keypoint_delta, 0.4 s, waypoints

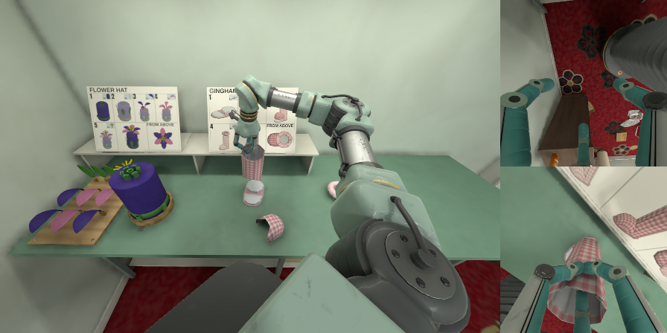R -15 390 572, -6 99 15, 97 2 26, 0, tips 0 -7 143, 4 3 143, -9 1 145. L -481 340 -67, 0 100 0, 91 0 42, 100, tips 0 58 147, 50 -29 147, -50 -29 146. Base. Head -40 40. Camera 631, 0 65 76, 100 0 0

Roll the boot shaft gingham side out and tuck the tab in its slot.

R502523500485499496516500504t500517491i479489484m528489480 L500500500496500499505500503t500500500i500500500m500500501 B500500501
